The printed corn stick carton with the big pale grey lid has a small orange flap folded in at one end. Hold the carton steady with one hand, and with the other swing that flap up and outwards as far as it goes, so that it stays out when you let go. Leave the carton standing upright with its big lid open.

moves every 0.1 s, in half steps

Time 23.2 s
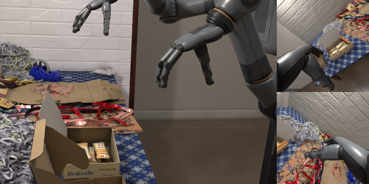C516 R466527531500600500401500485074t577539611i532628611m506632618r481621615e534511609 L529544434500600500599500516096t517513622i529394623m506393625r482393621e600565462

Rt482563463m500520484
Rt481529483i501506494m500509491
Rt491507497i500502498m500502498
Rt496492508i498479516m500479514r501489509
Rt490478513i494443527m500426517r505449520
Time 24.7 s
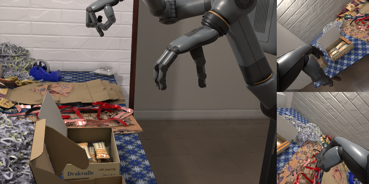C516 R467530525496600503402497479000t535546586i523535618m506544575r487540567e533513606 L525546434500600500599500516082t517503624i528405625m506404625r483404621e601565459

R511540426513474516500t492496497 L455532507500502500500t500490500i499512500m500512500r501512500e516500461
R511544424512474518500t493496496 L454534509500504500500t500490500i499511500m500512500r501512500e519496451
R511548426510474517500t493495496i501510504 L456536509t500489500i499511500m500512500r501512500e520494447
R511552426511472515500 L456538509500502502500t500490500i499512500m500512500r501512500e514494454
R512552429513472516500i501510504 L459542508500504502500t500491500i499512500m500512500r501512500e504496476
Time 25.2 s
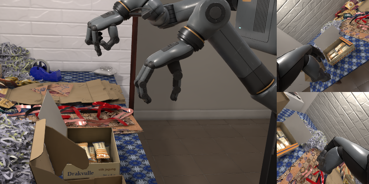C516 R468543505479597512412487454000t529542583i523543622m506544575r487540567e529517596 L513556437501600500599500513048t517488624i526423625m506423625r485423621e605564447

R511554433512472518500t498500497 L459542508t500491500i499506500m500505500r500505500
R509556434510472517500t498501498 L459542508502502500500t500490500i500505500m500505500r500505500
R510560438511474515500t498501499 L461544508502502500500t500499499i500503499m500502499
R509562440513474516500t497501499 L461546507500504502500t500490498i499509498m500506499
R510564438512472518500t498501499i500499500e500514461 L463548507t500496500i500501500m500502500
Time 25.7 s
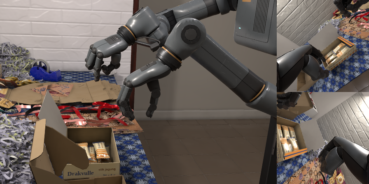C516 R470558487461591516430482431000t526542581i524548624m506544575r487540567e528522584 L502568439500600500599500510028t517477623i525434624m506432624r486432621e603563447

R509564442510472517500e501512463 L466548506500502500500t500491499i500503500m500501500
R510568445511472515500t499501499 L465550508500502500500t500501501i500497501m500499501
R509566451511474515500t499502499 L467548508500504502500
R507560456509478515500i500499500 L472546505
R507550467508482510500 L479538503t500501500
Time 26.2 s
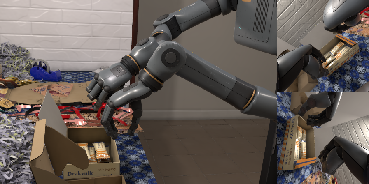C516 R472576472444582515451482414000t524544580i523547624m506544575r487540567e530527573 L493582441500600500600500508025t517474624i525433625m506432625r486432621e600563448

R505538474506486508500i500500501 L485528502e496498491
R502524484503490505500 L491518504500502500500e500498485
R501510494 L496506501
hold
hold
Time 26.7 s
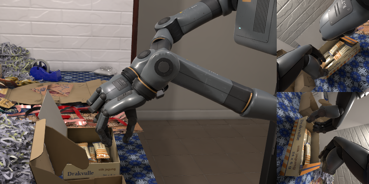C516 R472582468440579513459483410000t523544580i524548624m506544575r487540567e531529570 L490586441500600500600500507025t517474624i525433625m506432625r486432621e599562446

hold
R500500500
hold
R500502500 L500508500
R500506502 L499522498t500499500i500501500m500501500r500501500
R498514501 L497534495t500495500i500505500m500506500r500505500
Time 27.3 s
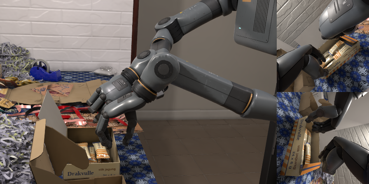C516 R472582468440579513459483411000t523544580i524548624m506544575r487540567e531529570 L490588441501600500600499507025t517474624i525433625m506432625r486432621e600563446

R495520503 L497542497500500502500
R495522503 L499540498t500495500i499506500m500506500r500505500
R497522503e503504495 L500528500t500496500i499506500m500506500r500505500
R498522501e503504495 L501514502t500496500i499506500m500506500r500505500
R495520503e503506495 Lt500496500i499506500m500506500r500506500
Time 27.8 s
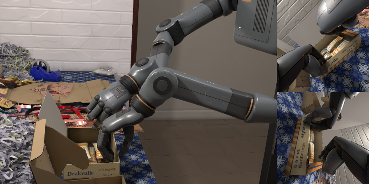C516 R471588469440579513459483410000t523544580i524548624m506544575r487540567e532531569 L490597440500600500600500507008t517467624i524442625m506442625r486440621e601563447

R497516503500502500500 L500500500t500496500i499506500m500506500r501506500
R498512501 Lt500495500i500505499m500505499r501506500
Lt500495500i500503499r500505500
R500502500 Lt500497499i500503499m500501499r501507500
Lt500493497i500505498m500502499
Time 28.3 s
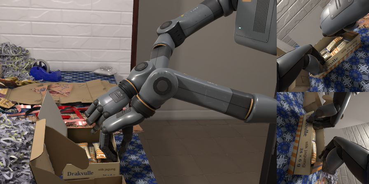C516 R470591470440579513458483411000t523544580i524548624m506544575r487540567e533532568 L490597440500600500600500507000t517463624i524447625m506448625r487449622e601563447

Lt501490496i499507497
Lm500503499r500503499
Li499507498
Lt501490497r500503498
R499500506
R497502514500498500500
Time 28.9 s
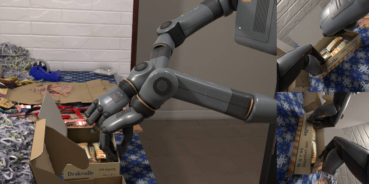C516 R470591470440579513458483411000t523544580i524548624m506544575r487540567e533532568 L490597440500600500600500507000t517463623i524448625m506449624r487451621e601563447

R495500519
R495494519
R497488518
R497484518
R497482520
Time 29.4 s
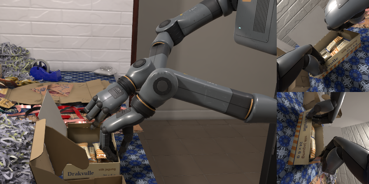C516 R469589475440579513459483410000t523544580i524548624m506544575r487540567e532531574 L490597440500600500600500507000t517463624i524448625m506449624r487451621e601563447

R496484522
R496490522
R496496522
R497502520
R495506519e500496516
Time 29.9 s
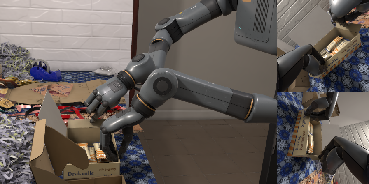C516 R468587481440579513459483410000t523544580i524548624m506544575r487540567e532530580 L490597440500600500600500507000t517463624i524448625m506449624r487451621e601563447

R498506516e499496512
R499508512e502500509
R500508508e503504505
R499508504e501502502
hold
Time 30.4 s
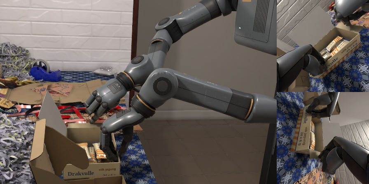C516 R467589484440579513459483410000t523544580i524548624m506544575r487540567e532529582 L490597440500600500600500507000t517463624i524448625m506449624r487452621e601563447

hold
R500502500 Li500505498r500502499
R501496502i500499500 Lt501495499i500503499m500501500r500501500
R503486505 Lt500501500i500499500m500499500r500499500
R502474507
R506466510 L500498500t500501500i500498500m500498500r500498500
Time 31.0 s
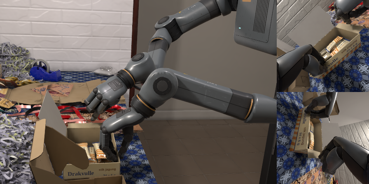C516 R468586485440579513459483410000t523544580i523547624m506544575r487540567e531528584 L490597440500600500600500507001t517465624i524447625m506448624r487451621e601563447

R507462514 L500490500t500502500i500498500m500497500r500497500
R508460517 L502480500t500503500i500497500m500496500r500496500
R510462519 L504466501t500508500i501488501m500489500r499491500
R513462522 L508454502t500513500i501487501m500489500r498479501
R514462526 L514444502t500516500i501485500m500487500r498477500
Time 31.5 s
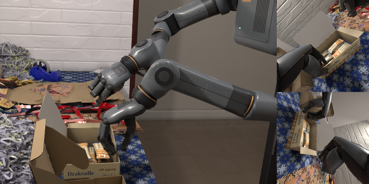C516 R471575489440579513459483410000t523544580i523547624m506544575r487540567e530523591 L490590440499600500600501507019t517473624i525437626m506438624r486439622e601563446

R514464526500500500500e498474532 L518440503t500518500i501485499m500486500r498480499
R512468526 L520444503t500518500i502481499m500484501r499488499
R511474521 L520452503t500518500i502480500m500480501r499484500
R508480517 L516466502t500514500i502481500m500482501r498483500
R505486512 L510476502t500515499i502484500m500481500r499485499
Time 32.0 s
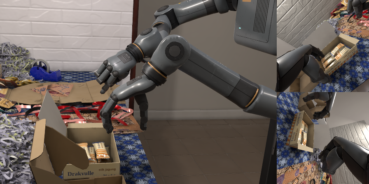C516 R474568495440579512459483410000t523544580i523547624m506544575r487540567e531518599 L495576441499600500600501507068t517498624i527411625m506415625r484412622e601563445

L504488501t500509499m500486499r499489499
Lm500492499
L500500500
Lt500499500
hold
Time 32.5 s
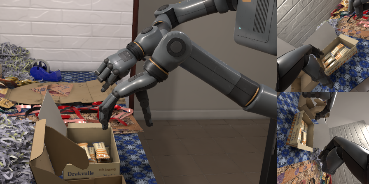C516 R474567496440579513459483410000t523544580i523547624m506544575r487540567e531517599 L496574441500600500600500507093t517508623i529398625m506398625r482398621e601563445

hold
hold
L500500500500498500500
hold
hold
hold
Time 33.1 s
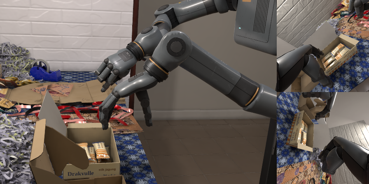C516 R474567496440579513459483410000t523544580i523547624m506544575r487540567e531517599 L496574441500600500600500508093t517508623i529398625m506398625r482398621e601563445

hold
hold
hold
hold
hold
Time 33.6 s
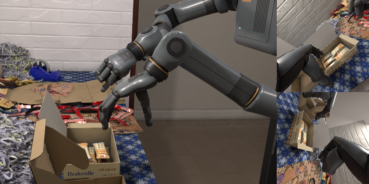C516 R474567496440579513459483410000t523544580i523547624m506544575r487540567e531517599 L496574441500600500600500508093t517508623i529398625m506398625r482398621e601563445

done
